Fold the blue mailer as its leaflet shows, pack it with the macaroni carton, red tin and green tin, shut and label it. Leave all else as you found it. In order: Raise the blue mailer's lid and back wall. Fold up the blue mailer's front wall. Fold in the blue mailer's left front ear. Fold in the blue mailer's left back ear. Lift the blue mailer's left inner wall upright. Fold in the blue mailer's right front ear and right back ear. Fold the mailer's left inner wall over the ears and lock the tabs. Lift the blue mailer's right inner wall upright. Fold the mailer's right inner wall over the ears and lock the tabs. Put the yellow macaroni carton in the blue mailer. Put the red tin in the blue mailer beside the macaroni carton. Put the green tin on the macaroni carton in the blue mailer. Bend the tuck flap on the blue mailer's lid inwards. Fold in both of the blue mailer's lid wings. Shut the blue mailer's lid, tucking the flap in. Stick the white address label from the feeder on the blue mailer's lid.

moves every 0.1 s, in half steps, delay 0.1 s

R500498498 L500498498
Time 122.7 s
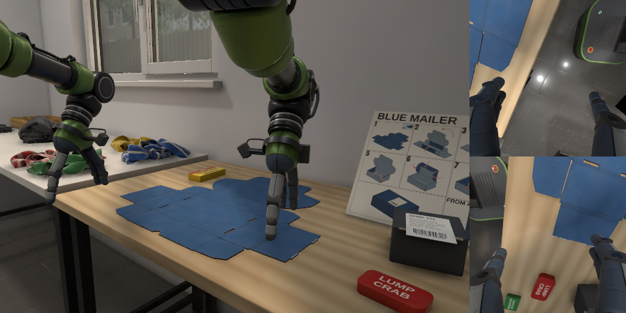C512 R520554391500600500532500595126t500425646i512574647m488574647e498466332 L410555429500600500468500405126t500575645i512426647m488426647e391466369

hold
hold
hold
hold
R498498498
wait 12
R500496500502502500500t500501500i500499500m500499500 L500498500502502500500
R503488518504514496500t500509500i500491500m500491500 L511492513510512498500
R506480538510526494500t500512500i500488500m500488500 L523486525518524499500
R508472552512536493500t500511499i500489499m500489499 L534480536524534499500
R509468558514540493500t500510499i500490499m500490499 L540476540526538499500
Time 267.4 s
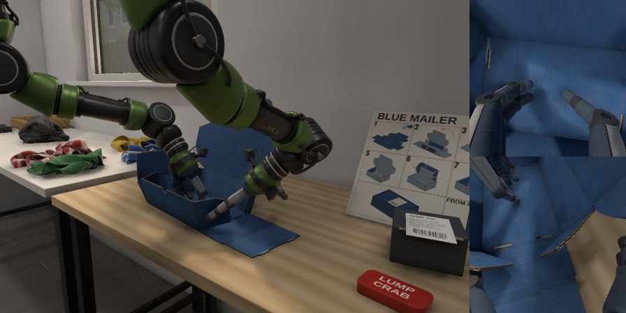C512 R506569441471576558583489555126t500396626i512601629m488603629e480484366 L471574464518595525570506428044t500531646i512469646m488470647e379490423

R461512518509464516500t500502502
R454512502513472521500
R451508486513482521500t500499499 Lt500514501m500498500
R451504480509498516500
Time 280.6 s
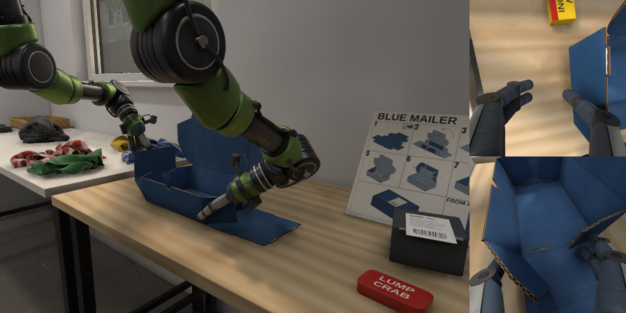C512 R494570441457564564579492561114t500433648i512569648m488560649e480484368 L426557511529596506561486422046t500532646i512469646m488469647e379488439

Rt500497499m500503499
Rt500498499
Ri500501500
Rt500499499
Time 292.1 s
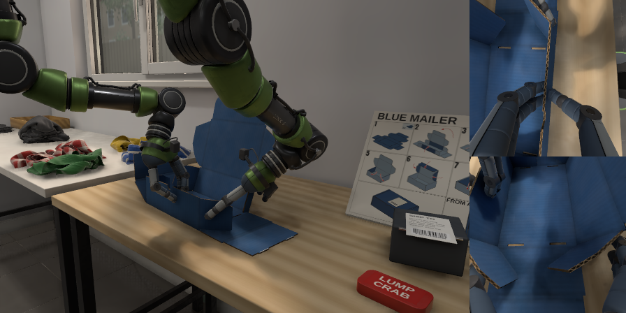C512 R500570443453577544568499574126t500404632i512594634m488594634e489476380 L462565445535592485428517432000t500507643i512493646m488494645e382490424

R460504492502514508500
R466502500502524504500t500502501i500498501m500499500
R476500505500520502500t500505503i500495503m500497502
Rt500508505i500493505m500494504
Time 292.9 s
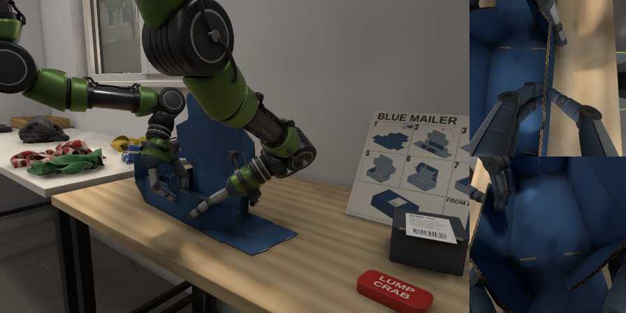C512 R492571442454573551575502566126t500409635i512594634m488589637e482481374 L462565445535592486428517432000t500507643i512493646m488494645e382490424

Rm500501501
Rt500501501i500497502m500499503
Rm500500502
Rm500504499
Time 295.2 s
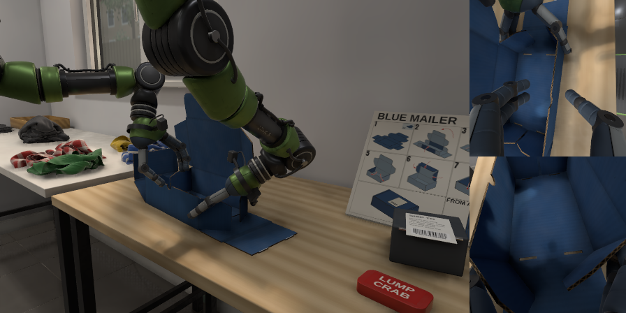C512 R492571442454573550575502566126t500408634i512593634m488594636e482481374 L459549447550587500437536431056t500537646i512464647m488464647e367489416

L462468552486456491500
L460468552486454491500
L460468552486454493500
L460468550486454493500
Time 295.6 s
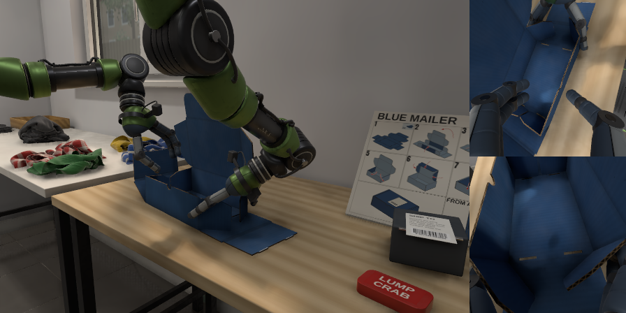C512 R492571442454573550575502566126t500408634i512592634m488594636e482481374 L453543455553584508459534415057t500538646i512463647m488463647e364489412

L462468550486456493500
L462470550486456493500
L462470552488456493500
L462474554486454493500
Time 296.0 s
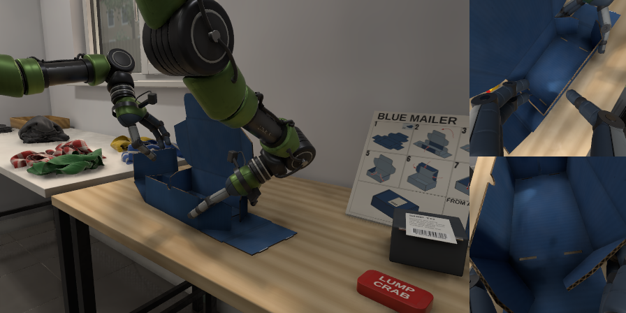C512 R492571442454573550575502566126t500408634i512592634m488594636e482481374 L447537464553583515483527405057t500538646i512463647m488463647e363488407

L461480558486454495500
L461488562484456499500
L459496566484456503500
L459504570482456505500
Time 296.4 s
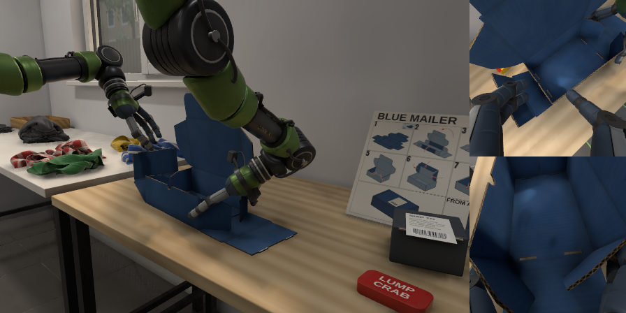C512 R492571442454573550575502566126t500408634i512592634m488594636e482481374 L441534474551583521509519402057t500538646i512463647m488463647e366488405

L459508570482456507500
L459510572482458507500
L459510572482458509500
L459512572482458509500
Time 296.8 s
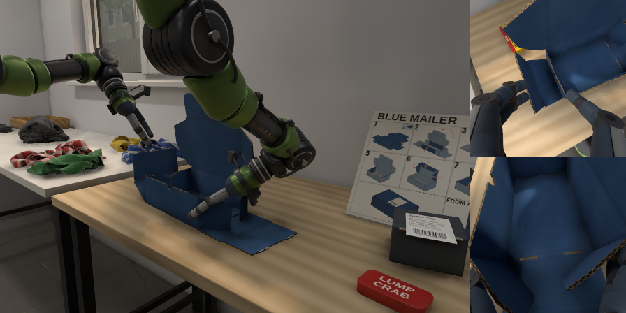C512 R492571442454573550575502566126t500408634i512592634m488594636e482481374 L434535486543587524533510406057t500538646i512463647m488463647e370489410

L459512572480458509500
L459510572482458507500
L461512570482458507500
L467528561482466505500
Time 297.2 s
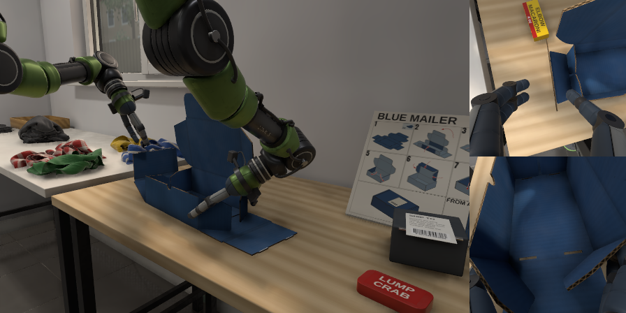C512 R492571442454573550575502566126t500408634i512592634m488594636e482481374 L427537498533592522554501416057t500538646i512463647m488463647e374490418

L476548547482474503500
L487562529484488499500
L495570516486496497500
L502572506488502495500
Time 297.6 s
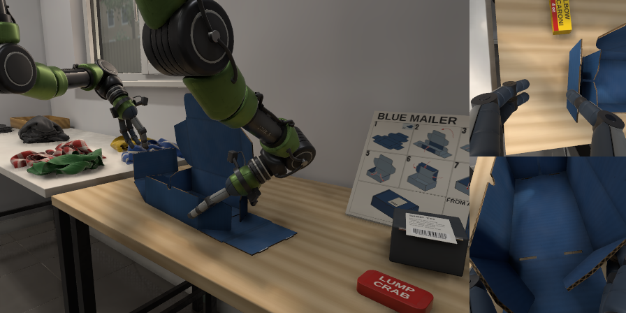C512 R492571442454573550575502566126t500408634i512592634m488594636e482481374 L422544507528595517567494426057t500538646i512463647m488463647e376490426

L502568502490502496500
L502548500494502496500
hold
hold
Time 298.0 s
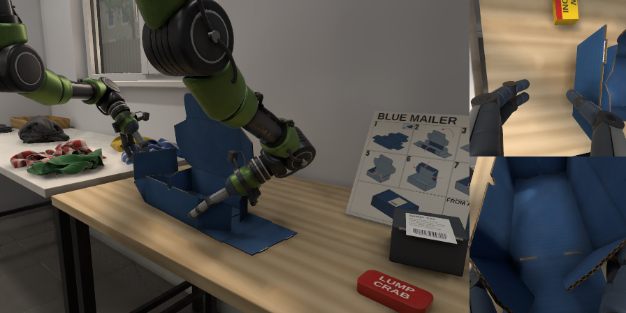C512 R492571442454573550575502566126t500408634i512592634m488594636e482481374 L422555508530595511566487426057t500538646i512463647m488463647e377489431

hold
hold
L515492483
L532482465
L544472452502500498500
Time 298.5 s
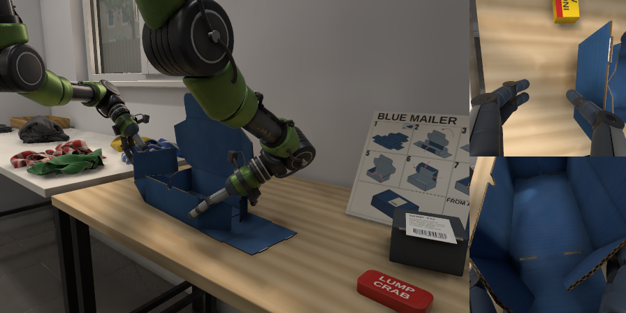C512 R492571442454573550575502566126t500408634i512592634m488594636e482481374 L423556508531595511566487426057t500538646i512463647m488463647e377489431

L548468446502500496500
L551468444504500494500
L555472440504502492500
L559482435504502490500t500508500
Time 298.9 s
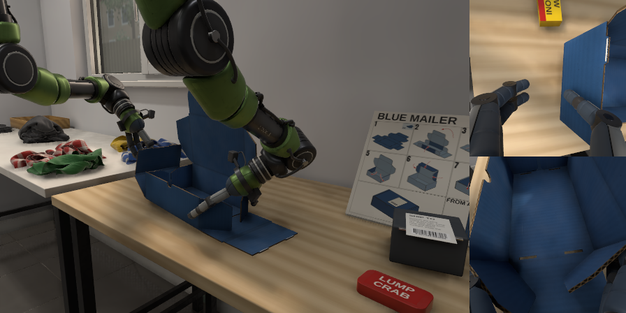C512 R492571442454573550575502566126t500407633i512594634m488594636e482481373 L430551501532594512566487426051t500531645i512463647m488463647e376490425

L561490431504502490500t500516502
L561506429504502490500t500526503
L559516433504502492500t500533504
L550520446504500492500t500510501
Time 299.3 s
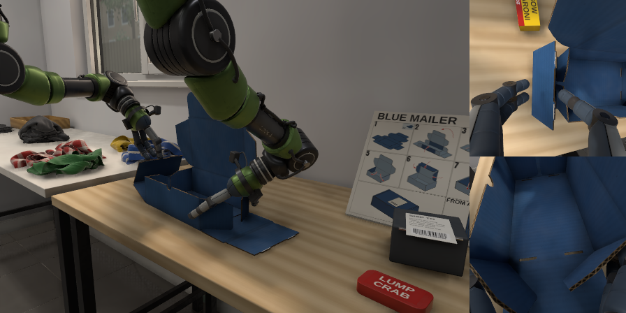C512 R493571442453572551575502566126t500406633i512594634m488594636e483481374 L438548492537592513565485425045t500525644i512463647m488463647e374490417

L542522452502500492500t500497500
L532520461t500493500m500508500
hold
Lm500505499
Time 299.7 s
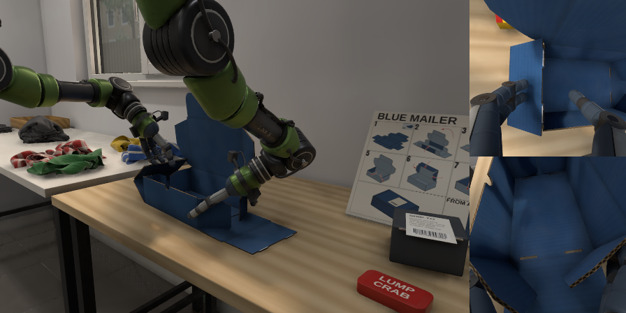C512 R492571442454573550575502566126t500407634i512593634m488594636e482481374 L448552483540590516564485425062t500541646i512463647m488461647e371489414

hold
Lt500499500m500504499
hold
L498480498m500502500
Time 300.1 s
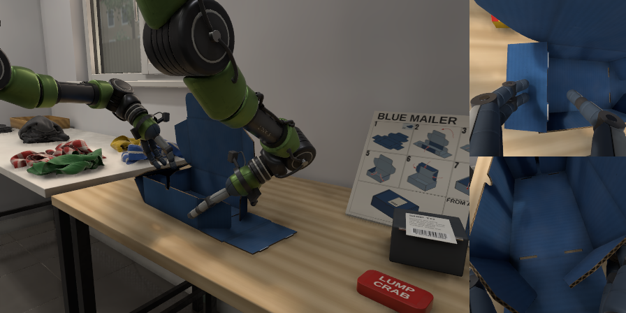C512 R492571442454573550575502566126t500407634i512593634m488594636e482481374 L448553482541590516564485424058t500539645i512463647m488464646e371489413

L500446498m500501501
L490426510498502498500
L471430531492504494500m500500501
L448456554486506489500m500499500
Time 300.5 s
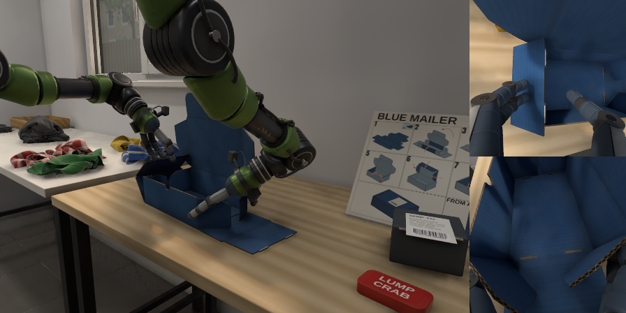C512 R492571442454573550575502566126t500407634i512593634m488594636e482481374 L448546482541590515564484424057t500538646i512463647m488465646e370489413

L431486573481508485500m500498500
L420510580479510483500
L416520586477510483500
L429518571481508487500
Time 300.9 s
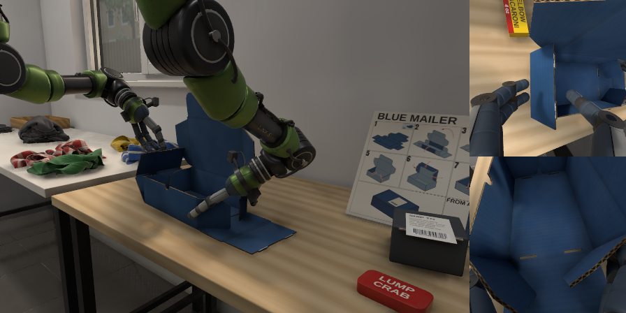C512 R492571442454573550575502566126t500407634i512593634m488594636e482481374 L439542492548588505559472424058t500538646i512463647m488464647e375490421

L454510544
hold
hold
L500498498500500500500
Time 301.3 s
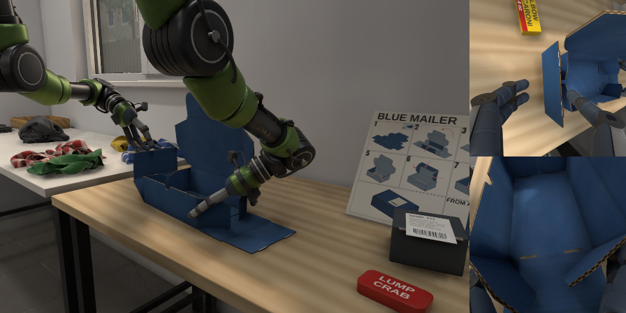C512 R492571443454573550575502566126t500407634i512593634m488594636e482481374 L429544501553584496554462425058t500538646i512463647m488463647e377489432

hold
hold
L481498517510496510500
L465498532519490521500
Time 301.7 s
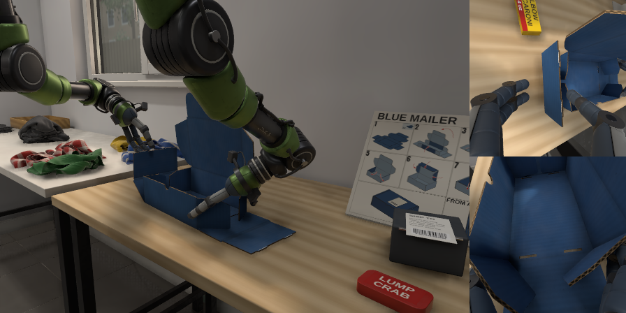C512 R492571442454573550575502566126t500408634i512592634m488594636e482481374 L429544501553584496554462425058t500538646i512463647m488463647e377489433

L456508538529486527500
L463524530531484529500
L479546511527486525500
L498560492521490519500
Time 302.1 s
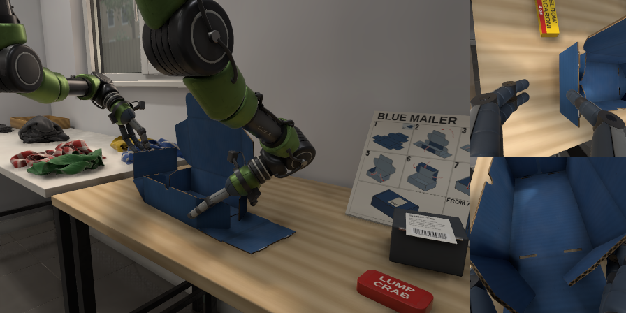C512 R492571442454573550575502566126t500408634i512592634m488594636e482481374 L423546507542590510563479425058t500538646i512463647m488463647e376489430

L521552473506498504500
L538534462490506492500
L544516460479512479500
L542510464473514473500
